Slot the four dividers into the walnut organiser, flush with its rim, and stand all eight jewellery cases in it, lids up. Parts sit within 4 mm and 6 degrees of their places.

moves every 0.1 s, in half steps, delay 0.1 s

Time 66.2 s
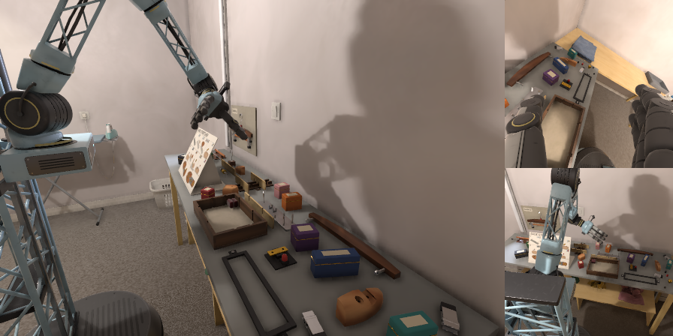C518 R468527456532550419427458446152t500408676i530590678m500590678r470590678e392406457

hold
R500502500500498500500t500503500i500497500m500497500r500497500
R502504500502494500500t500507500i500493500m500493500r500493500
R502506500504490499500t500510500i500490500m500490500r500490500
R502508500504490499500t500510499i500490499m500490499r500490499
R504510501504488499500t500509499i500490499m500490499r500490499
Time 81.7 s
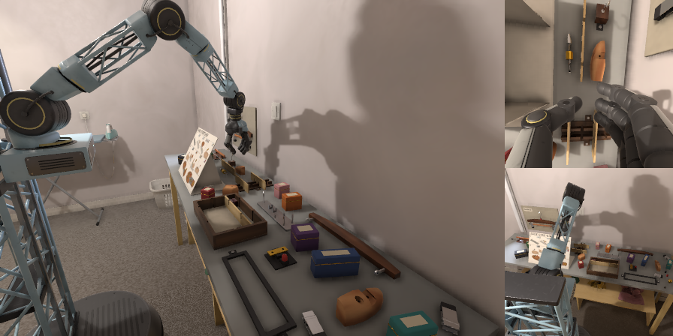C518 R472574578501597526591488541022t500476676i530522678m500521678r470522678e422440480

R488498546502500500500
R494498525
R500498510
hold
hold
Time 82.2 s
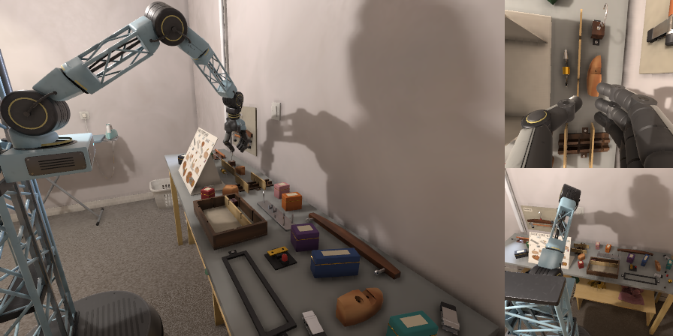C518 R471573586501597526591488541022t500476676i530522678m500521678r470522678e421442485

R500500498
hold
hold
R492506510498500498500t500503500i500497500m500498501r500497500
R483514521497500497500t500505498i500497499m500499500r500497499
R474522533493502496500t500502500i500498500r500498500
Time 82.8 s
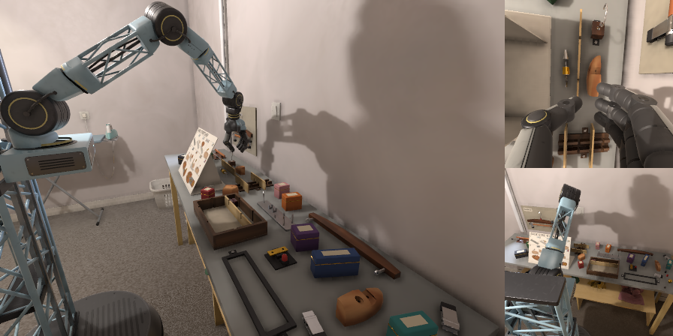C518 R470574587501597526591488541020t500477676i530520678m500520678r470520678e420442487

R469528540489502495500t500502500i500499500m500499500r500499500
R463532547487502493500t500506498i500496499m500496499r500496499
R460536552485502493500t500500501i500499500m500499500r500499500
R457542556483502492500t500499500
R454546559483502492500e461538592
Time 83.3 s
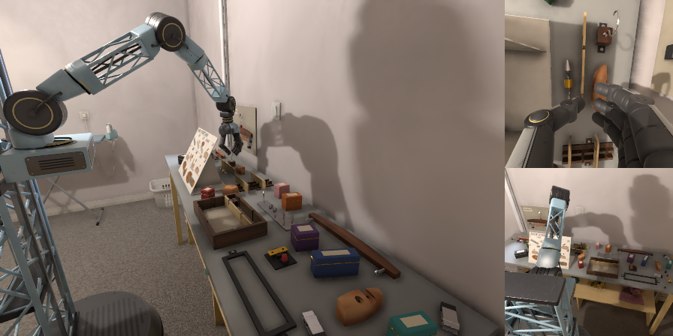C518 R461583598506599515591488540013t500481675i530518678m500518677r470518678e412447508

R460542552488502491500e467536577
R469536538491500494500t500499500
R482524525495500497500
R491514514
R497506505
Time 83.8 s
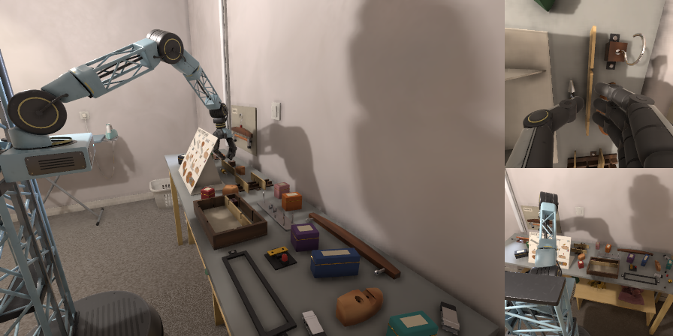C518 R452593609511599505591488541016t500479675i530518678m500518678r470518678e406454521

hold
hold
hold
R504512501
R510528502
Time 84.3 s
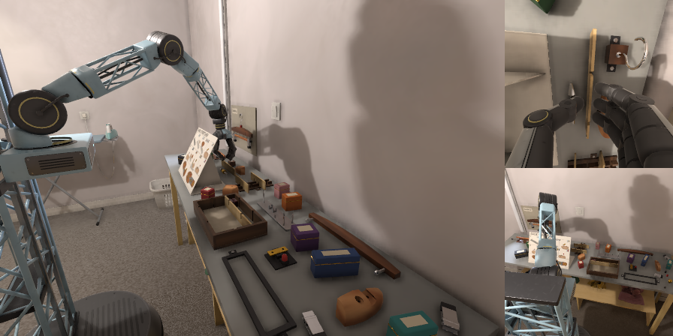C518 R452594609511599505591488541016t500479675i530518678m500518678r470518678e406455522

R510540502
R508542502t500501500i500498500m500499500r500498500
R504536501t500504500i500495500m500496500r500495500
R502528500i500495500
R500514500t500504500i500495500m500496500r500495500
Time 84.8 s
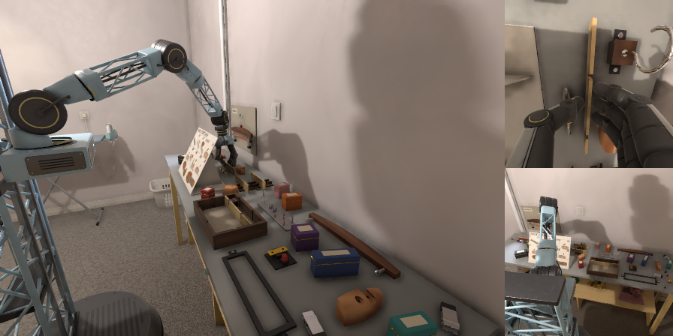C518 R454604610511599505591488541010t500482675i530514678m500516678r470514678e408462524

Rt500504500i500495500m500496500r500495500
Rt500504501i500495500m500496501r500495500
Rt500501501i500495500m500496501r500495500
R500494500t500499500i500500499m500495500r500500499
R500490500t500506498i500497499m500498499r500497499
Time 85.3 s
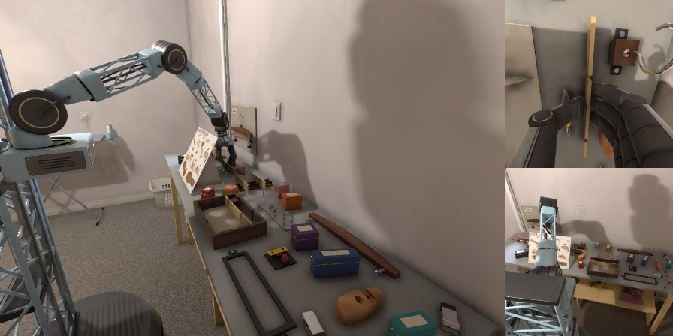C518 R454604610511599505591488541004t500483677i530510679m500510679r470510679e408462525

R500480500t500515493i500493497m500495497r500493497
R500472500t500523489i500488495m500491495r500488495
R500468500t500524488i500487495m500489495r500487495
R500472500i500487494
R500484500
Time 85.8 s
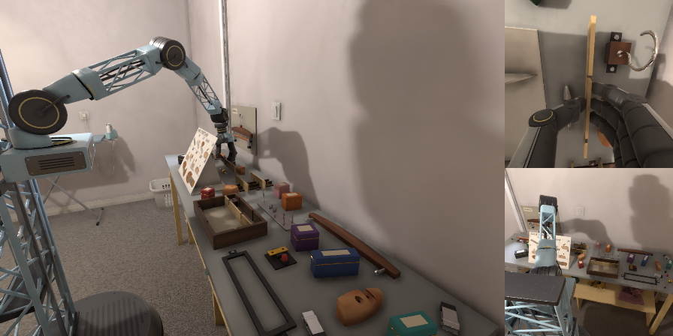C518 R454598610511599506590488541000t500486676i530509678m500510678r470509678e407458523

R500496498498500500500r500487494
hold
hold
R500484492500504500500
R500468484500506500500
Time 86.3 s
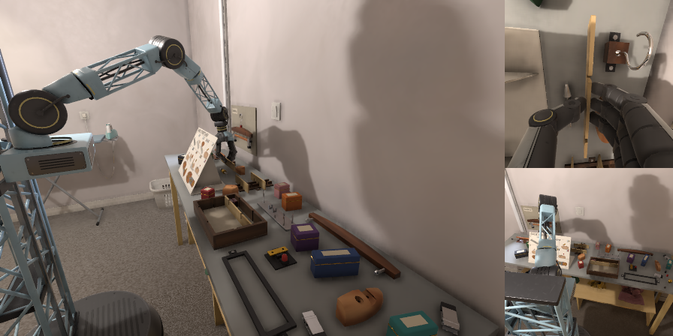C518 R454596609511599504591488540000t500486676i530509678m500509678r470509678e407457523

R501456476500508500500
R503454470500510500500
R508456463498512500500e496460470
R512456456498516500500
R522454439498526500500
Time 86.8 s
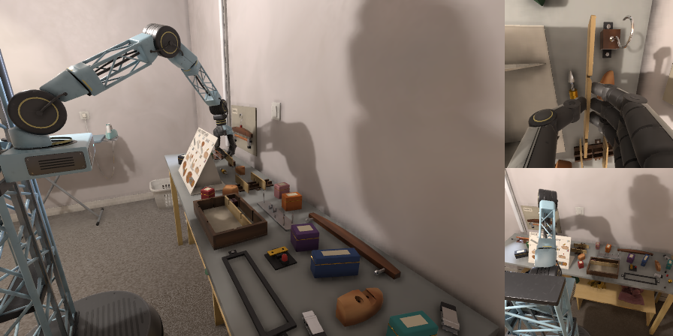C518 R456584600512599503595487530000t500486676i530509678m500509678r470509678e405446516

R530454423498536500500
R537464408498546502500
R545476399498552502500
R547490400498554502500
R544496403498554500500
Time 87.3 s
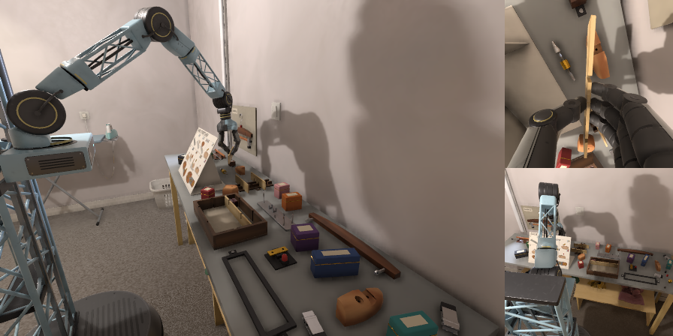C518 R466576576512599497599488488000t500486676i530509678m500509678r470509678e403435507

R542502403498554500500e510488472
R540504404498554502500
R535506405498552502500
R533506409498552500500
R527506408498554500500
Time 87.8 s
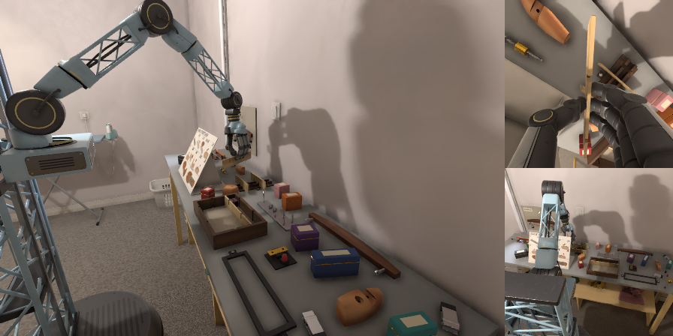C518 R476578551508599490581488442000t500486676i530509678m500509678r470509678e405433500

R526506403500554500500
R523504405500554500500
R519502406498552502500
R513500407498552502500e511492470
R509500404500554502500
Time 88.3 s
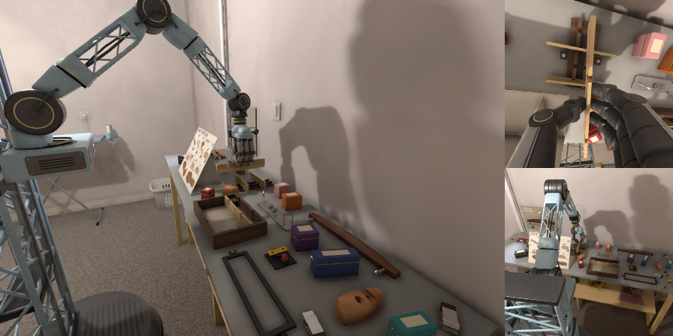C518 R482579525501599487543488410000t500486676i530509678m500509678r470509678e408430493

R506498401500554500500
R501496402500554500500
R495494403498552502500
R492492400500552502500
R485494400500554502500
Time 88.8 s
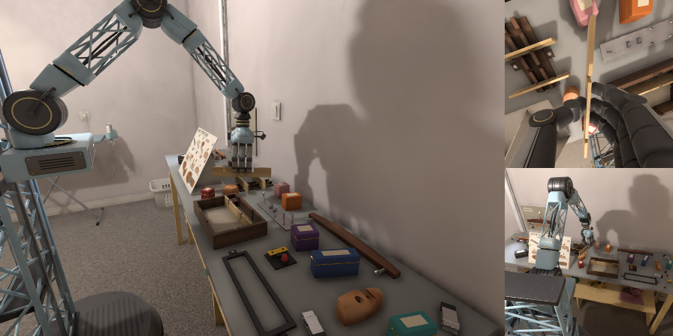C518 R482578498494599489494489401000t500486676i530509678m500509678r470509678e408426484

R481494400500554502500
R479494401500552502500
R475496400500552500500
R469500401500554500500e497482456
R466504402500554502500
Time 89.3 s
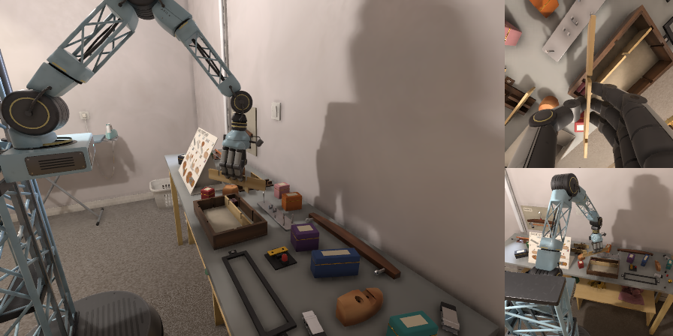C518 R476577471489599494446489416000t500486676i530509678m500509678r470509678e407421474

R465512408500552502500
R467522417500548502500
R470530432500544500500
R476534443500538500500
R484532462500528502500
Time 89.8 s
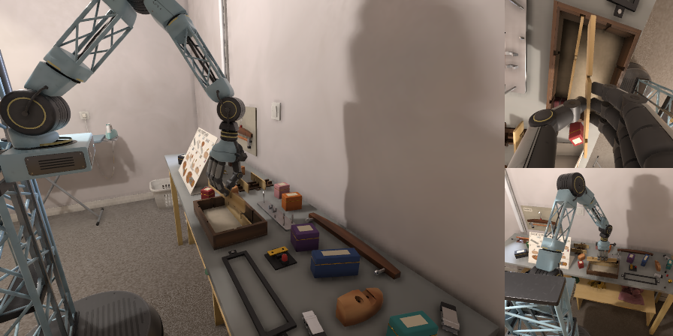C518 R467583451487599500416489447000t500486676i530509678m500509678r470509678e410421465

R491526475500518500500
R495516487500512500500
R495508493
hold
R500502500500500500500
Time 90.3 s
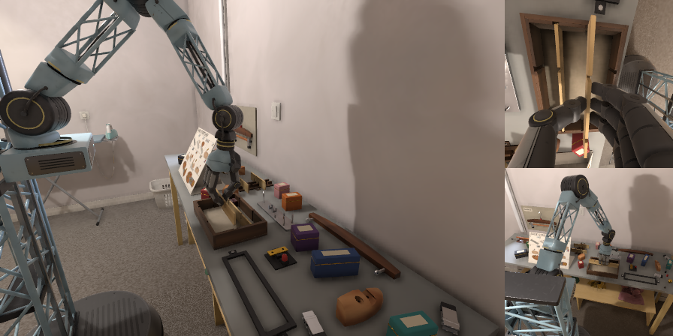C518 R466588447486599501411488456000t500486676i530509678m500509678r470509678e413423464

hold
hold
Ri500488495m500491496
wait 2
R500504500500500498500
R502510502
R502516502
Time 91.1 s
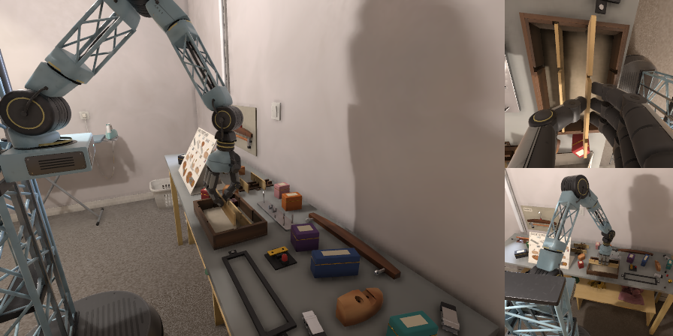C518 R466589447487599502411489456000t500486676i530509678m500509678r470509678e413424464

R502518500
R500516498
R501510496
R500508498498500498500
R500508500497500497500
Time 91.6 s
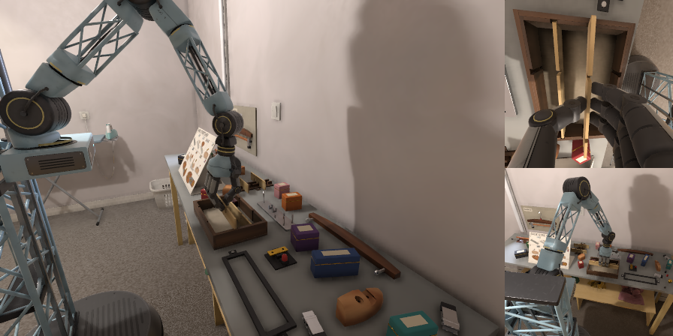C518 R467592447488599501411489456000t500486676i530509678m500509678r470509678e415426464

R500510502495500497500
R500512502
R499518504496500499500
R499524504494500499500
R499528504
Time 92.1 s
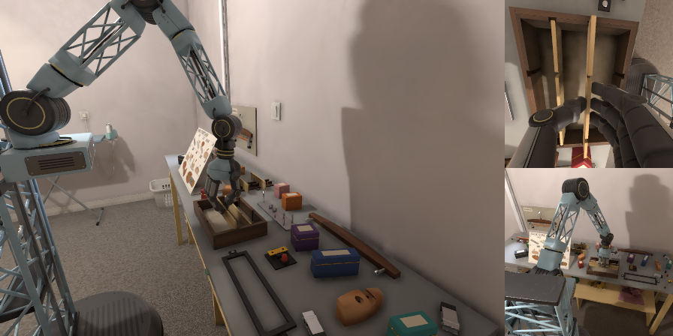C518 R466597447489599497411489456000t500486676i530509678m500509678r470509678e417429468

R498528500
R500526500500500498500
R500520500
hold
R500504500
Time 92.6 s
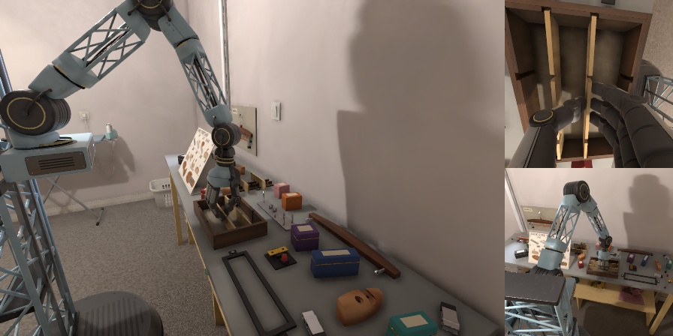C518 R466603447490599496411489457000t500486676i530509678m500509678r470509678e420433468

hold
R500500500
Rt500518492i500490496m500493498r500490496
Rt500506498i500497499m500498499r500496499
R500498500t500499500i500501500m500501500r500501500e500498492
hold
R500498500
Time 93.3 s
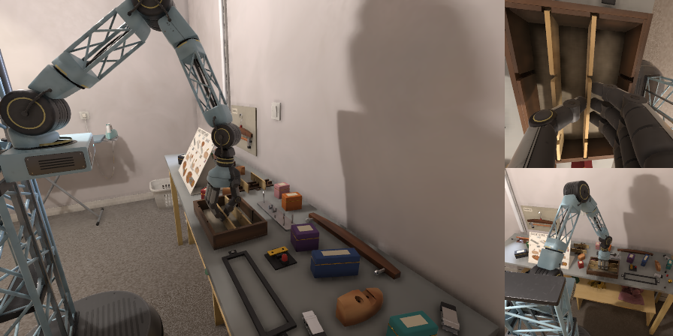C518 R466603447490599496411489457004t500484676i530511679m500511678r470511679e420432467

Rt500500499i500501500m500501500r500501500
Rt500498500i500503500m500503500r500503500
Rt500497499i500503499m500503499r500503499
hold
R500496500t500499500i500503500m500502500r500503500
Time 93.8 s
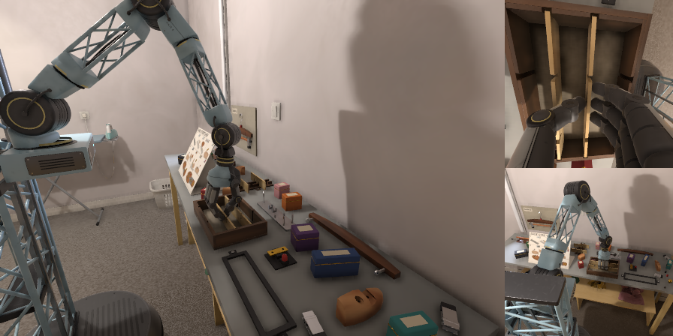C518 R466602447490599496411489457008t500482675i530514678m500514677r470513678e420432467

R500480500
R500462502t500498501i500504501m500504501r500504501
R501446513t500495500i500506500m500507500r500507500
R502440527m500506500
R509450553m500504500
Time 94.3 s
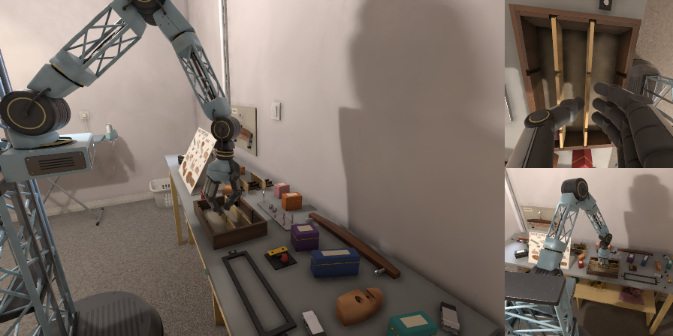C518 R466595449490599497410490457015t500480676i530518678m500518678r470518678e415427469

R513466579500502502500
R519480607
R522492624e485512566
R523498634498500500500e489520569
R523502636e491526570
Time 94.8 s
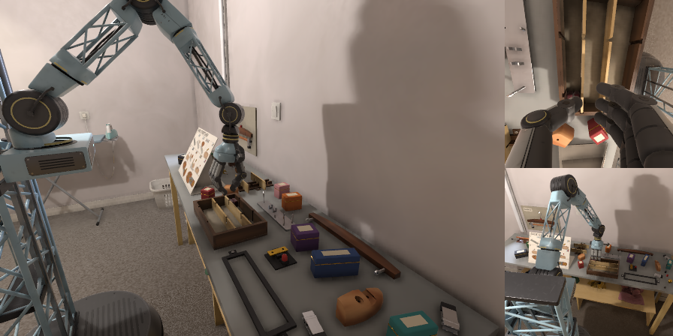C518 R471586475489599496410489457022t500476676i530521678m500521678r470522678e408426486

R523504636500502500500e491530570
R523502634500502500500e491532566
R519502633
R515502635
R510508629
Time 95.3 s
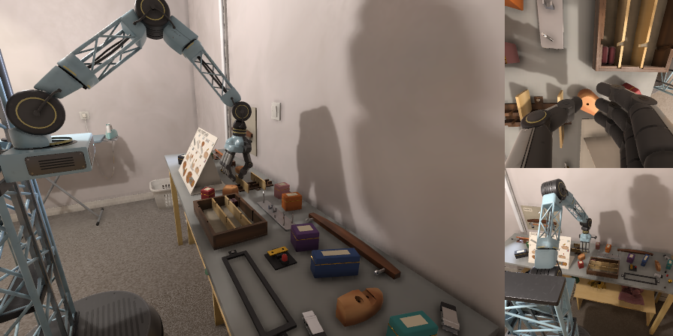C518 R476587512489599495410488458022t500476676i530521678m500521678r470522678e405436505

R504512618500500500500
R499516596e483538560
R494516574e473536564
R493512550e477528550
R496506528e483516529
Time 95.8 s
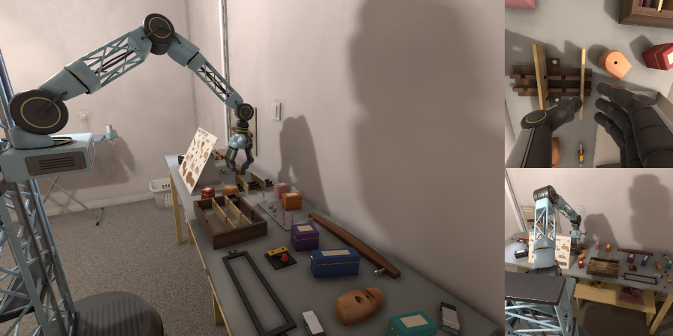C518 R476591539488599494410487458022t500476676i530521678m500521678r470522678e400446521

R498502510
hold
hold
hold
R502514500500502500500e499514514
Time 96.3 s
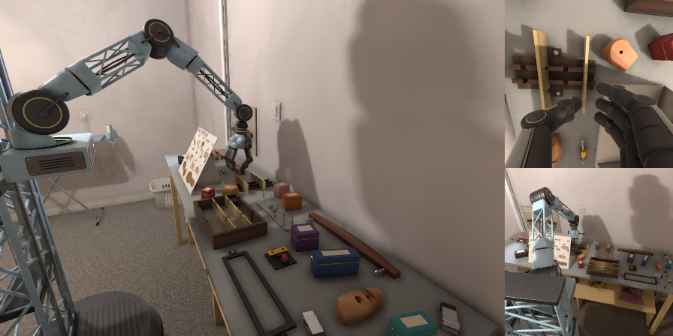C518 R476591541489599495410488458022t500476676i530521678m500521678r470522678e399447522

R504528501e496530528
R503540503e495540534
R503542503t500501500i500498500m500499500r500499500e497540530
R502536500t500504500i500495500m500496500r500495500e501532523
R500528500
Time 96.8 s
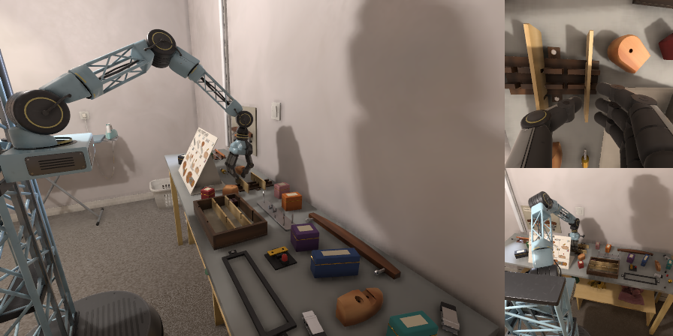C518 R477600542488599495410487459020t500477676i530519678m500520678r470521678e399456529

R500514498t500504500i500495500m500496500r500495500
Rt500504500i500495500m500495500r500495500
R500500500t500504500i500495500r500495500
Rt500504500i500495500m500495500r500495500
Rt500504500i500495500m500495500r500495500
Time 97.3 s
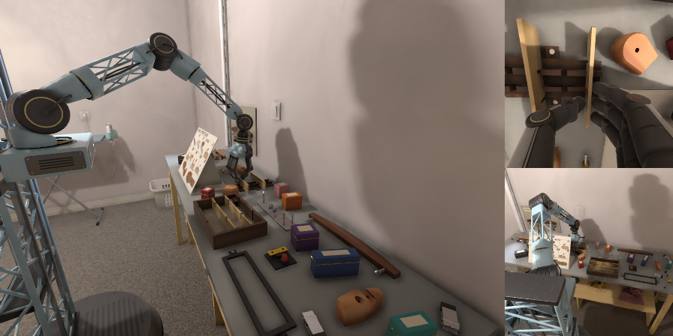C518 R477602542489599495410488459007t500483675i530512678m500514678r470513678e399457530

R500498498t500504500i500495500m500495500r500495500
R500494500t500499500i500500499m500495500r500498500
R500488500t500504499i500497499m500499500r500498499
R500478500t500513494i500493497m500495497r500494497
R500470500t500522489i500489495m500491495r500490495
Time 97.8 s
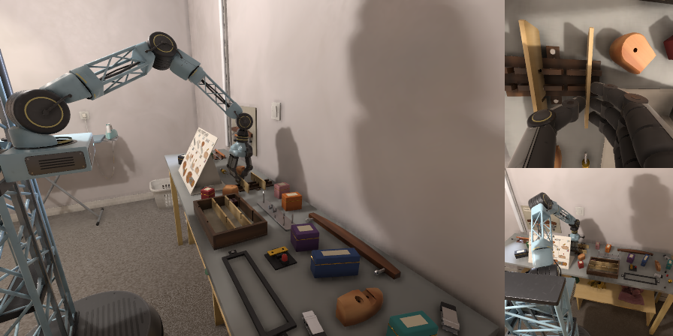C518 R477600542489599495410488459002t500484676i530510678m500510678r470510678e398455530

R500464500t500523488i500488495m500489495r500489495
R500464500t500522489i500488495
R500470500
R500476500
R500486500
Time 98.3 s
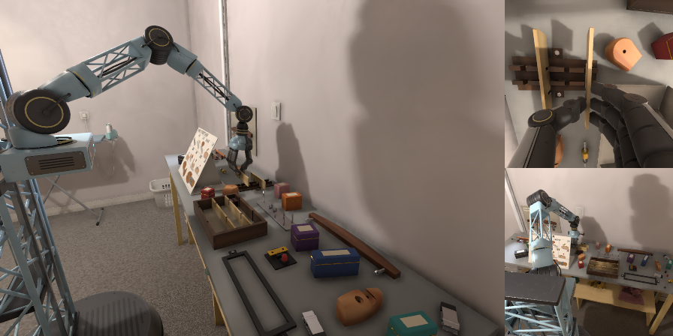C518 R477592542489599495410488459000t500486675i530509678m500509677r470509677e396450528

hold
hold
R504488493500494500500
R505476487500488500500
R507468479500484500500
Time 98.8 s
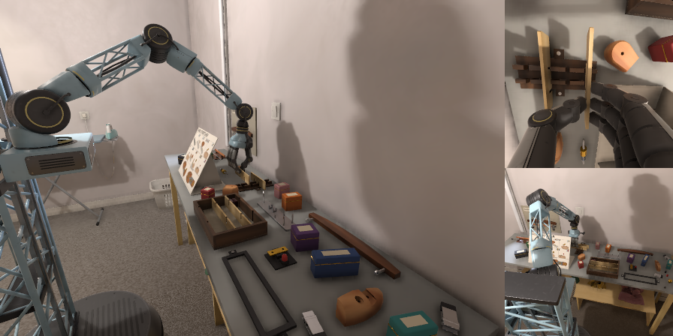C518 R477589540489599495411488455000t500486675i530509678m500509677r470509677e396448527

R508466475500480500500
R507468467502476500500
R505470458502474500500
R503470441500468502500
R498474426500460502500
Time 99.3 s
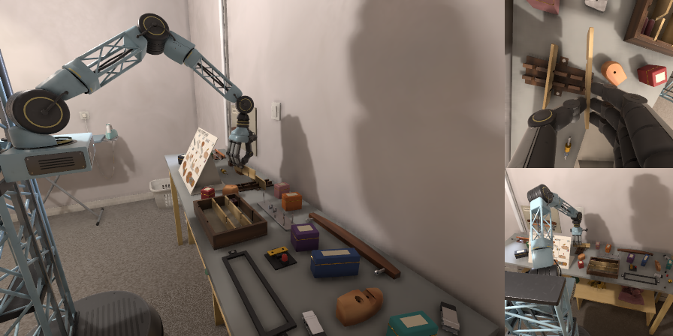C518 R479580530490599493425488435000t500486675i530509678m500509677r470509677e396440520

R491482410502452502500
R481490401502448502500
R471498399502448502500
R465502400500448502500
R459500401500446502500
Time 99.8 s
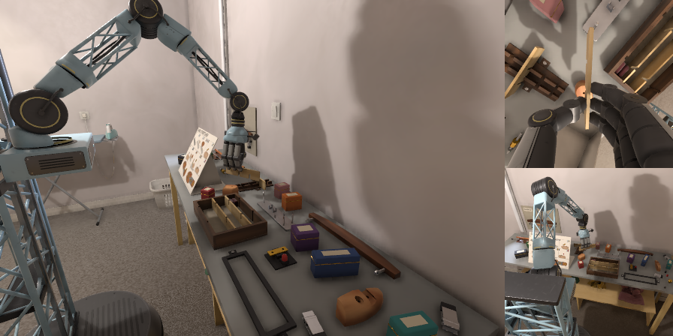C518 R473578504493599490463488408000t500486675i530509678m500509677r470509677e397428505

R456498404502446502500
R453496406502448502500
R455498406499448504500
R458504411499448504500
R464512414500452502500
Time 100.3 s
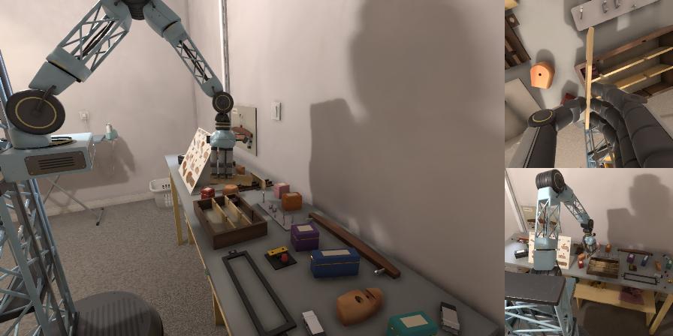C518 R462578478497599489512489401000t500486675i530509678m500509677r470509677e395416487

R469522428500458502500
R474530443500464502500
R480532461500472502500
R487526477500482502500
R493516486498490500500
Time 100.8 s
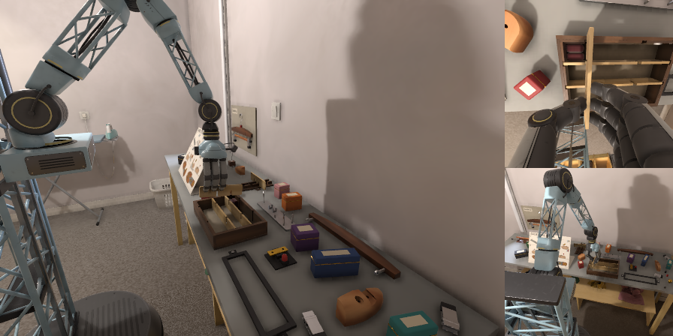C518 R456585464499599488541489409000t500486675i530509678m500509677r470509677e400416478

R495508495498496500500
R498502500500498500500
hold
hold
R500500500
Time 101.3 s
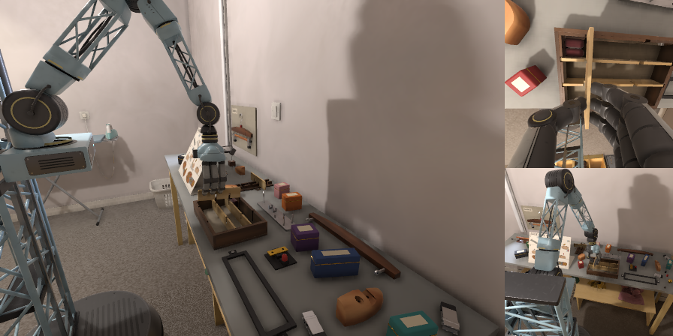C518 R455586463499599487543489410000t500486675i530509678m500509677r470509677e400416478

hold
hold
R498506500500500498500
R496512499
R496516499
R500518500
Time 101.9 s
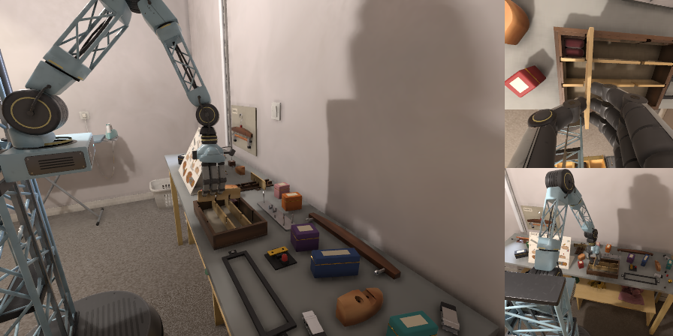C518 R455588463500599488543489410000t500486675i530509678m500509677r470509677e401417478

R502516502500500498500
R503512503503500497500
R502508500
R500506498
R500510500501500496500
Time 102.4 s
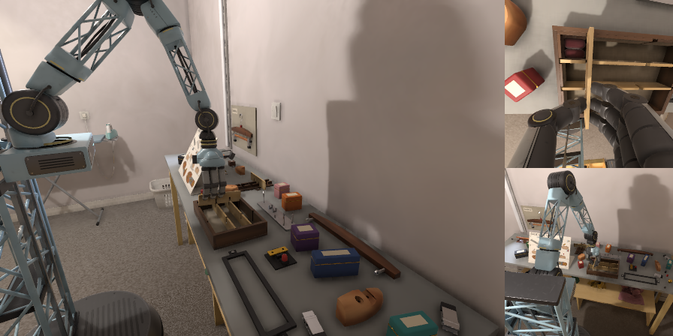C518 R455592463502599489543489410000t500486675i530509678m500509677r470509678e404419477

R498512500501500494500
R498520500504500493500
R496526499504500493500
R498524498
R500520500
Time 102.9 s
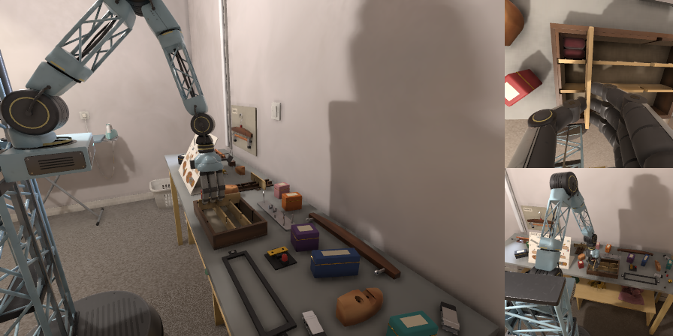C518 R454597463507599491542489410000t500486675i530509678m500509677r470509678e407421476

R500514500
R500510500
hold
hold
hold
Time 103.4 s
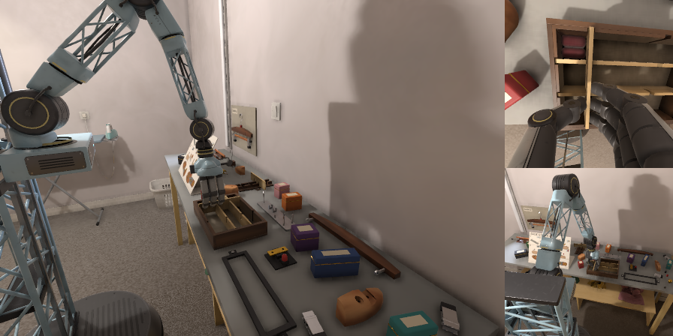C518 R454599463507599491542489410000t500486675i530509678m500509677r470509678e408423476

Rt500511496i500494498m500494498r500494498
R500498500t500501500i500499500m500499500r500499500
Rt500499500i500501500m500501500r500501500
R500496500
R500498500t500500499i500501499m500501499r500501499
Rt500499499
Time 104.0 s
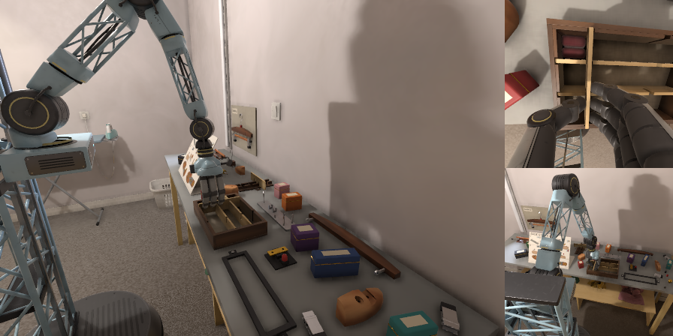C518 R454599463507599491542489410004t500484676i530511678m500511678r470511678e408422476

Rt500498500i500502500m500502500r500502500
Rt500498499
Rt500499500i500502500m500502500r500502500
Ri500504500m500503500r500503500
hold
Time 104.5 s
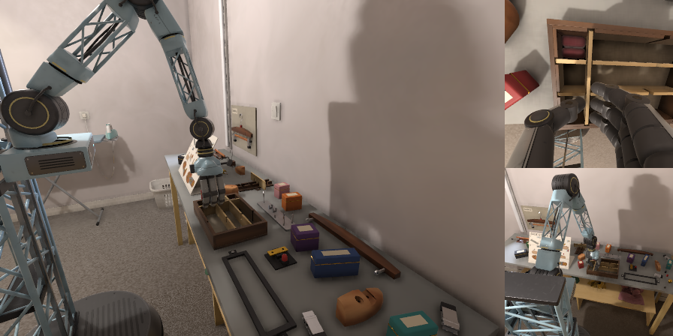C518 R454599463507599491542489410008t500482675i530513678m500513677r470513678e408422476

hold
Rt500500501m500501501
Rr500501500
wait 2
R500482500
R502462502500498500500t500499500i500502500m500502500r500502500
